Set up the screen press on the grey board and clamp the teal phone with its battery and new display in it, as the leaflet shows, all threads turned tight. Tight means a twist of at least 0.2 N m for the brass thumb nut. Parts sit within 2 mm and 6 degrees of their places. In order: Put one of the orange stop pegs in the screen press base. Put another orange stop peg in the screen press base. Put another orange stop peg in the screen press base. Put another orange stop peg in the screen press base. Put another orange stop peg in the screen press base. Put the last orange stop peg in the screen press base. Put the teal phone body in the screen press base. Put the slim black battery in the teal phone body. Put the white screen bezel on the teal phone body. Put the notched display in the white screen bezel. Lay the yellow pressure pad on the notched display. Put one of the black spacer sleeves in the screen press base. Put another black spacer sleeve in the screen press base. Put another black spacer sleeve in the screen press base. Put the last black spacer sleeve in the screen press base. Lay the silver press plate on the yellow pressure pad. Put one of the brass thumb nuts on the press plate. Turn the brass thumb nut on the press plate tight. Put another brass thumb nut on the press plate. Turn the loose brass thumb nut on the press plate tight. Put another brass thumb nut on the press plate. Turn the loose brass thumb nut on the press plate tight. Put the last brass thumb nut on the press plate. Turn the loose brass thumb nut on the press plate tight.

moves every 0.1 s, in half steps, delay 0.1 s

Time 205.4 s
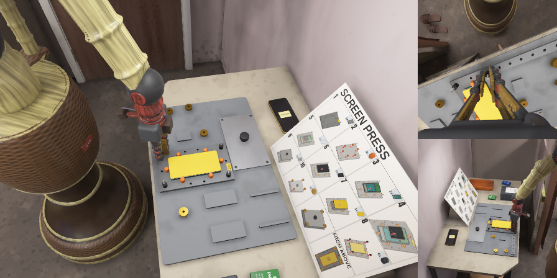C555 R463683363500600501517499599011e410525378

hold
hold
hold
hold
hold
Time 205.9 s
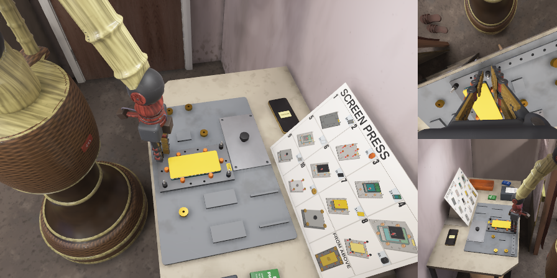C555 R463683363500600501517499599020e410525378

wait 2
R498476500
R500454502500502498500
R517436504500506498500
R540434510500512500520
R572454517500518502500
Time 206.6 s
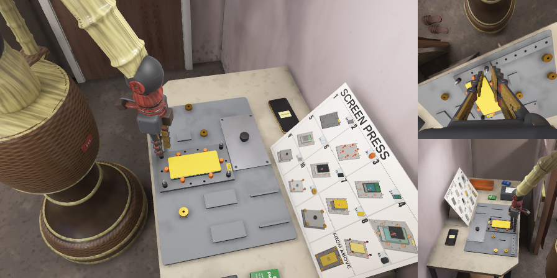C555 R467672364501600500521500598020e405520381

R595480523500522502500
R604496527500524500500
R606496529500526498500
R603496530501526498500
R602496528501526498500
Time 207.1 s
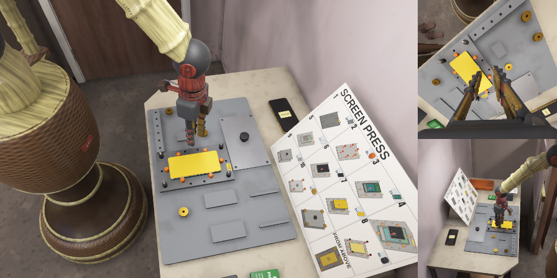C555 R494670371500600500542500591038e420527384

R602498526501524498500
R602498526501524498500
R597502525501526498500
R589508525500526498500
R571516519500524498500
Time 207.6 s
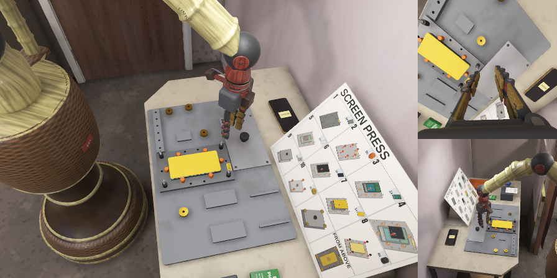C555 R520671379499600500562500578040e436539387

R551522512501524498500
R526522506501526498500
R509516502500524498500
R500506500499514496500
hold
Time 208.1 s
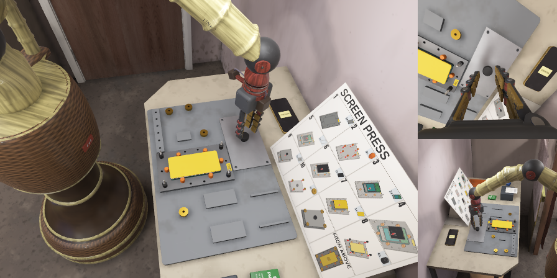C555 R528676381500600500576500565040e441546388

hold
hold
hold
R498510499
R496520499
R496528499
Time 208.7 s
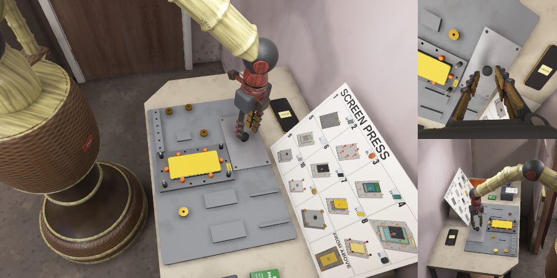C555 R527678381501600500576500565040e442547388

R498524499
R498518499
R498508499
hold
R498498499
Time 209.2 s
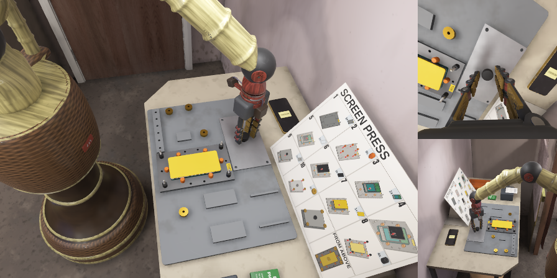C555 R527683381501600500576500565040e444549387

R498496499500500500479
hold
hold
hold
hold
hold
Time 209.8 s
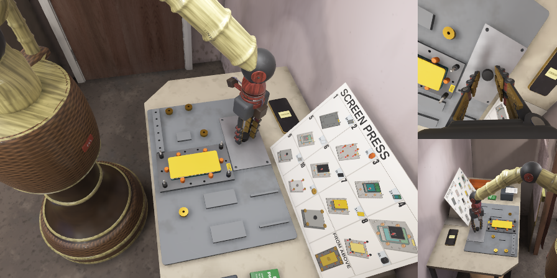C555 R527683381500600500576500565033e444549387

hold
hold
hold
hold
R498474499
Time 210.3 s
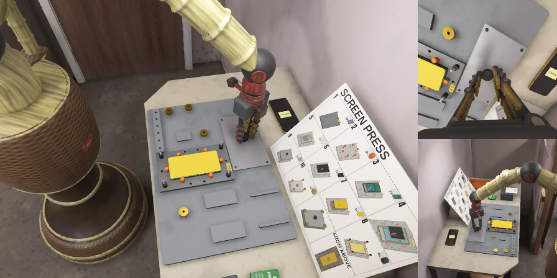C555 R527683381500600500576500565028e444549387

R496450499500498500500
R493426496502484500500
R481422488500466500500
R465436478500454500500
R450456467500448500500
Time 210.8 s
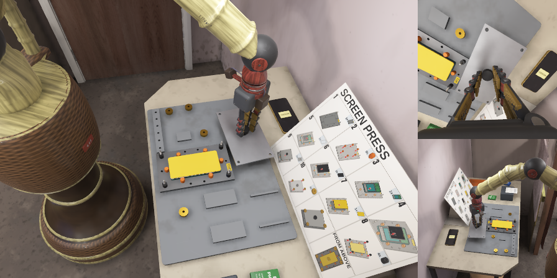C555 R525670379501600500565500576028e436539387

R441474462500446502500
R438484460500446502500
R438490460500446500500
R436494459500444500500
R436494461498444500500
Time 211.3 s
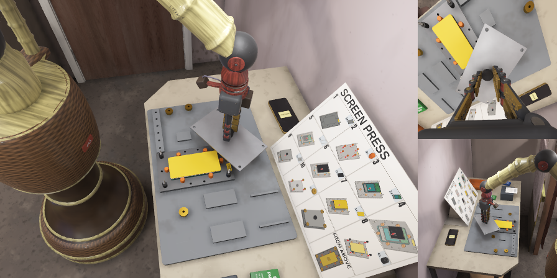C555 R510666369501600501520499598028e426531382

R436494461499446502500
R436498461499446502500
R438500460500446500500
R441506463500446500500
R448512468500446500500
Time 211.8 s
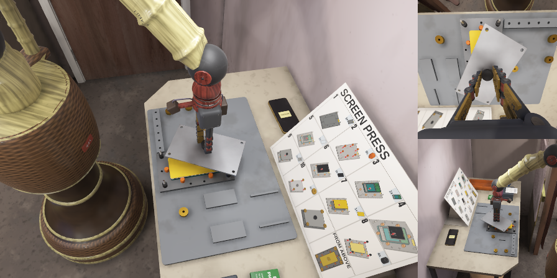C555 R494667359501600501470500595028e417526378

R468514479498446500500
R483514490499448502500
R495506497499468502500
R498498499500488500500
hold
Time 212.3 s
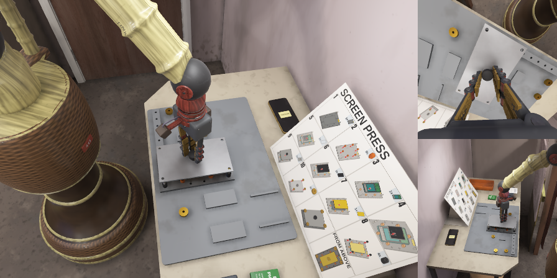C555 R488671355500600500435500576028e417527376

hold
hold
hold
hold
hold
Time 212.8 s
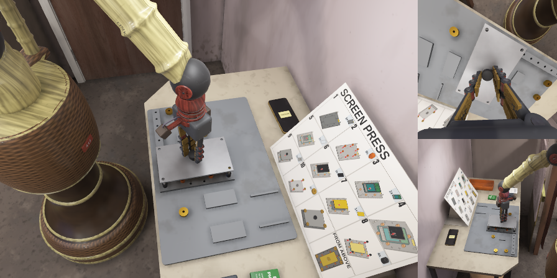C555 R488671355500600500435500576028e417527376

R498500500
R498504500
R498506500
R498504499
R498502499
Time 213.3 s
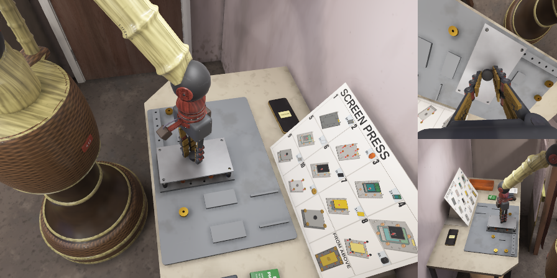C555 R488672355500600500435500576028e418528376

hold
hold
hold
R498504500
R498514500
R498518499
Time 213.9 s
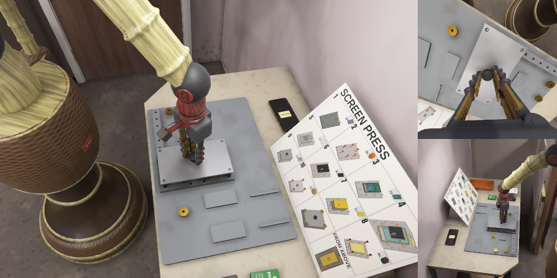C555 R488674355500600500435500576028e419529376

R498512499
hold
hold
hold
R498496500
R500494500
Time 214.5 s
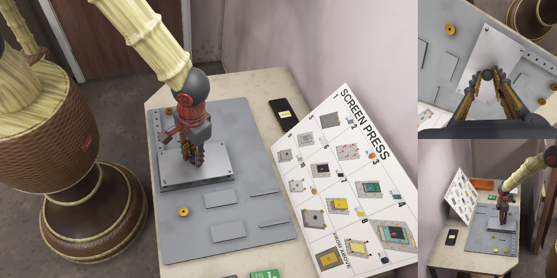C555 R488677355501600500435501576028e420530375

R500494502
R499494502
R497494503
R494494501
R493494498500502500500
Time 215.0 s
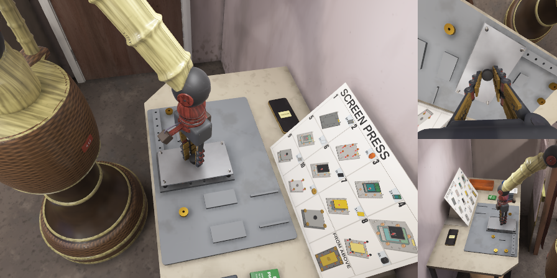C555 R488677356500600500435500576028e420530376

hold
R497494495500500500500
R499494494500498500500
hold
R501494496
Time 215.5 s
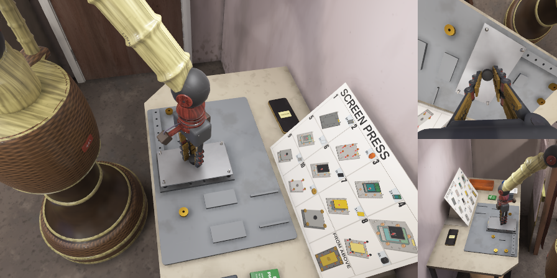C555 R488677355500600500435500576028e420530375

R503494497500500500500
R504494499500502500500
R502494500
R498496500500500498500
R496498501
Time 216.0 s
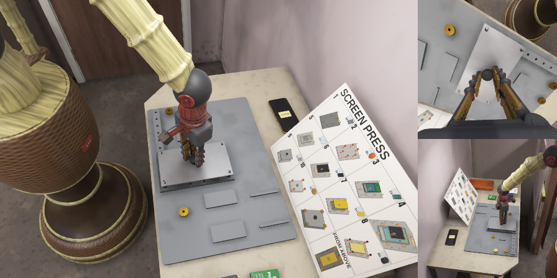C555 R488677355500600500436499577028e420530375

R496500499
hold
R498498499
hold
hold
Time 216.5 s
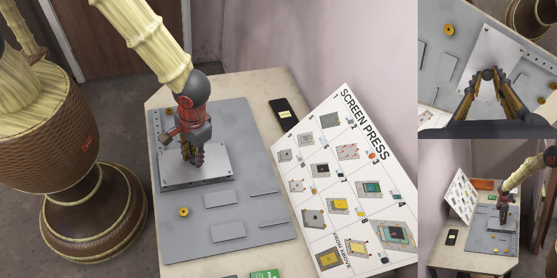C555 R488677355500600501436499577028e420530375

R498498499498500499510
hold
hold
hold
R496498501500498500500
hold
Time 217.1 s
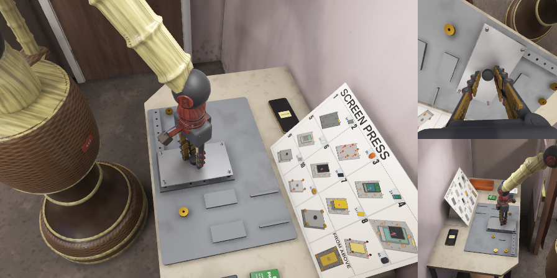C555 R488677355500600500436500577038e420530375

R498498500500500500500
hold
R498496499
R498496499
hold
R498486499
R498464500
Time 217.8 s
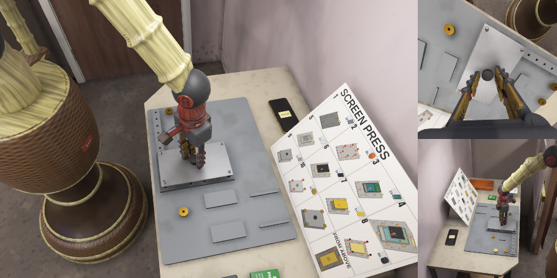C555 R488677355500600500435500576038e420530375

R503448520500500500497
R511446553
R519458582
R523480599
R521506600
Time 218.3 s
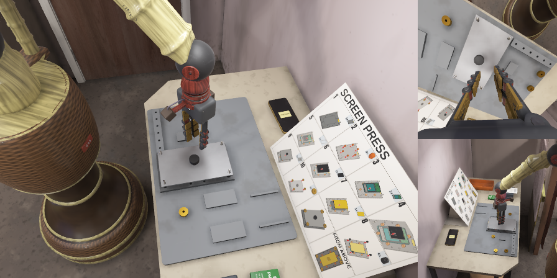C555 R492666370500600500435500576035e417525384

R519528590
R513542567
R506552540
R501546518
R499532504
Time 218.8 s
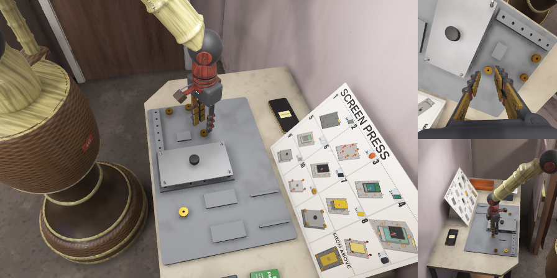C555 R495678386499600500435500576035e424531391

R498514500
hold
hold
R498498499
hold
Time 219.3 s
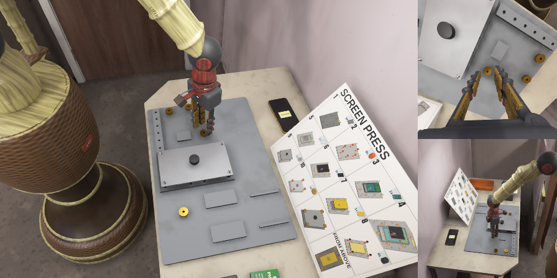C555 R495680386500600500435500576035e425532391

hold
hold
R498514499
R498532499
R498534499
R500522498
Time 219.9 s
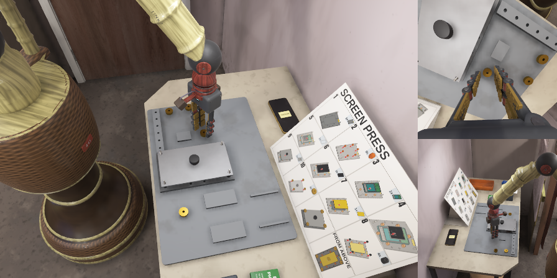C555 R495685386500600500435500576035e428535390

R498508499
hold
hold
R498496499500500498480
hold
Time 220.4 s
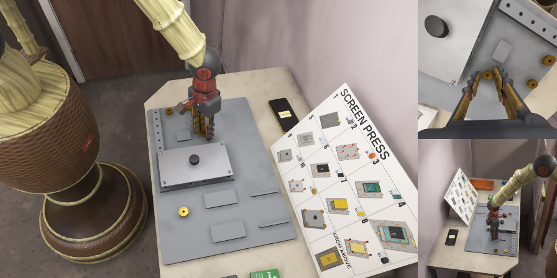C555 R495687386500600500435500576035e429536390

Re516502496
hold
hold
hold
hold
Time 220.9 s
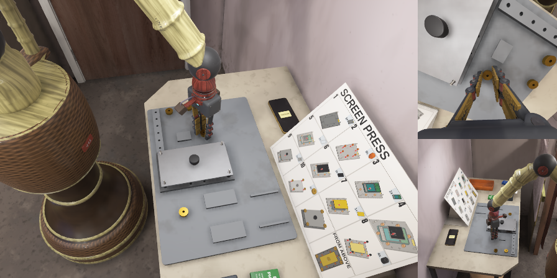C555 R495687386500600500435500576024e429536390

hold
hold
R498496499502500500490
hold
hold
hold
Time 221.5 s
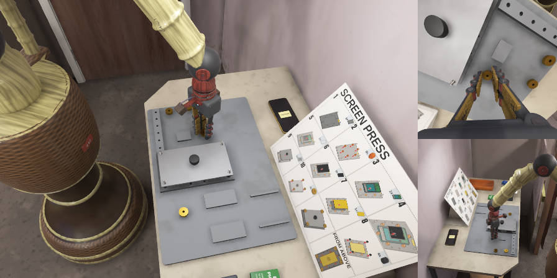C555 R495687386501600501435500576023e429536390

hold
hold
R498474499500498500500
R500448498500496500500
R506418492500486500500
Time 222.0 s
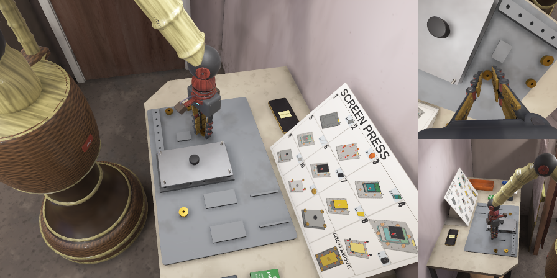C555 R496682386501600501434500575023e427533390

R513406480500476502500
R533422461500472500500
R549452442500470500500
R551484442499470502500
R545502449498472500500
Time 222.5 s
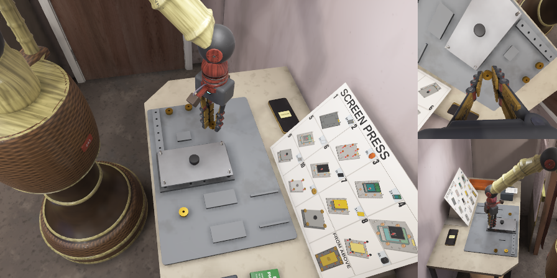C555 R505667376500600501418499557023e425530386

R525512469500472498500
R511508485500472498500
R499502496500482498500
R498498499
R498498499
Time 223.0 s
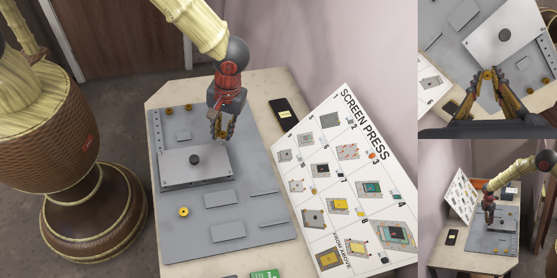C555 R509669372500600500409500541023e428533384

hold
hold
hold
hold
R498508499
R498522499
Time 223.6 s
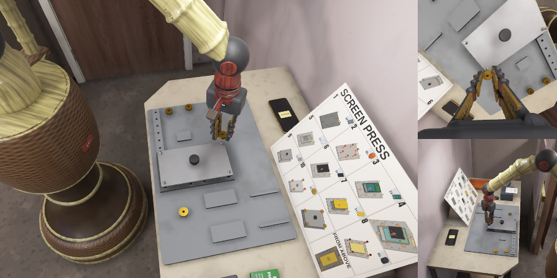C555 R509670372500600500409500541023e429533383

R498528499
R498522499500494498500
R498514499500470498500
R496506499500446500500
R496502501500432500500
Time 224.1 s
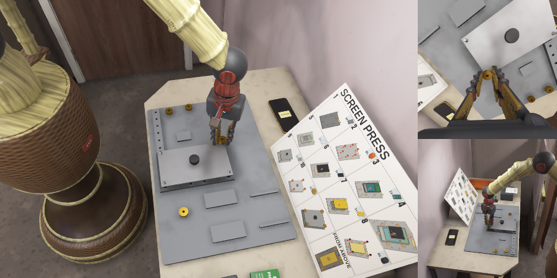C555 R509676372500600500402500522023e431536383

R498502500500434500500
R498500499500458500500
R498496499500484500500
R498496499
hold
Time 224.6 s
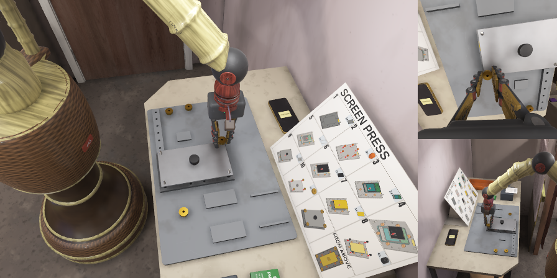C555 R509676372500600500400500490023e432536383

R498498499
R498506499
R498514499500508500500
R498510499500544500500
R498502499500582498500
R500500498500602498500
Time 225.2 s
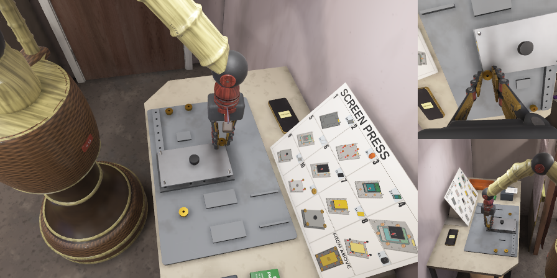C555 R509678372500600500401500511023e433538383

R500500498500606500500
R500500498500608500500
R500500498500608500500
R500500498500608500500
R500500498500608498500
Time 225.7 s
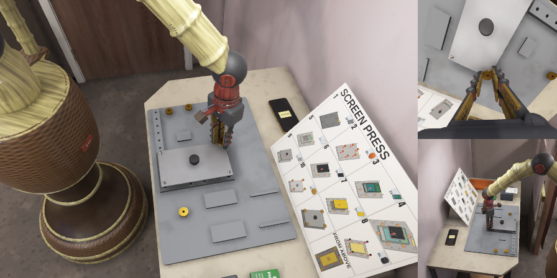C555 R509678372500600500452500588023e433538383

R500500498500608498500
R500500498500608500500
R500500498500608500500
R500500498500608500500
R500500498500608498500
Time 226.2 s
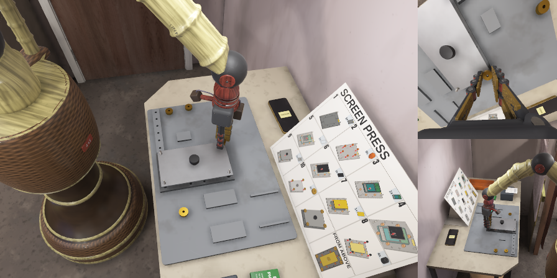C555 R509678372500600500546500589023e433538383

R500500498500608498500
R501500498500608500500
R501500498500608500500
R500500498500608500500
R499500496500608500500
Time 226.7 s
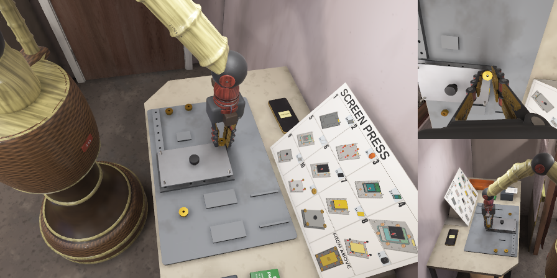C555 R509679372500600501599500512023e433538383

R499500496500608500500
R499500496498606500500
R499500496498606500500
R499500496500608500500
R499500496500608500500
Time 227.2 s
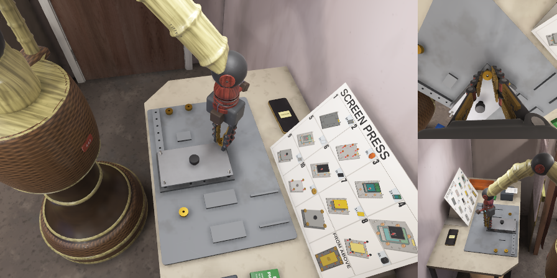C555 R509679372500600500567500425023e433538383

R499500496500602500510
R498498499500566500509
R498496499500518500500
R498496499500458500500
R498496499500414498500
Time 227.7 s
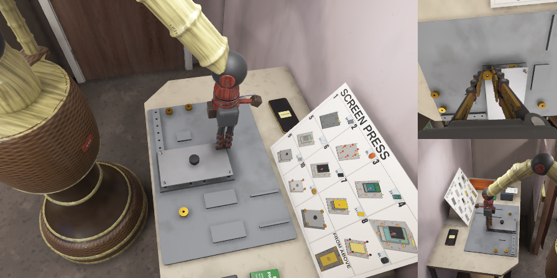C555 R509679372500600500520500402023e432538383

R496496499500392498500
R496496499500388500500
R498496499500386500500
R500496498500386500500
R498496499500388500500
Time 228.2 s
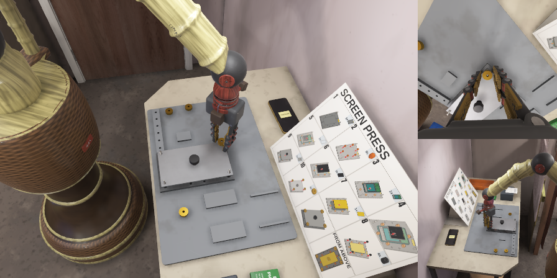C555 R509679372500600500593500462032e432538383

R498496499500388500500
R498496499500388500500
R498496499500388500500
R498498499500386500500
R498498499500386500500
